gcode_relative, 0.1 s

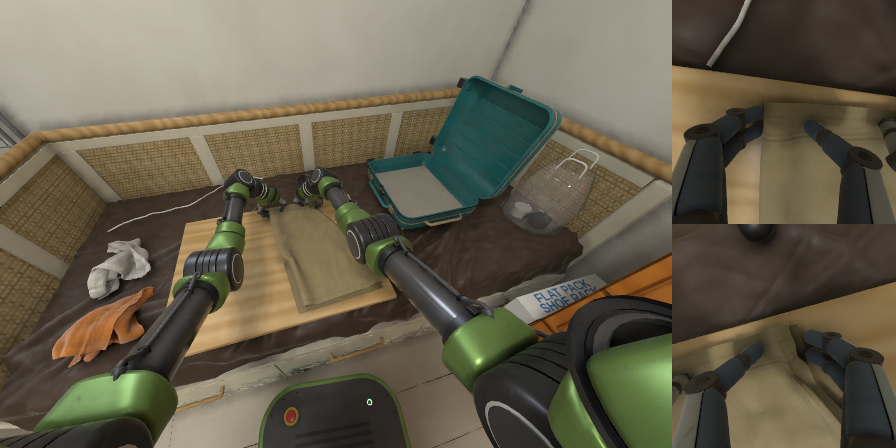R 847 6 40, 43 -3 -90, -5 -100 0, 46, tips 0 -32 145, 12 30 147, -12 32 147. L 823 158 40, 27 0 -96, 17 -99 4, 45, tips 0 31 146, 12 -30 147, -12 -31 147. Base. Head -8 48. Camera 111 -10 720, 66 -9 -74, -14 -99 0

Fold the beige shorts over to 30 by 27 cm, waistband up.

T1 G91 G1 X0.2 Y0.9 Z-0.3 A0.0 B0.0 C0.0 S36.3
T1 M100 (thumb) 0.0 1.6 0.2
T1 M100 (index) 0.0 -1.9 0.0
T2 G91 G1 X0.0 Y-0.4 Z0.0 A0.0 B0.0 C0.0 S35.2
T2 M100 (thumb) 0.0 -2.5 0.1
T2 M100 (index) 0.0 1.7 -0.2
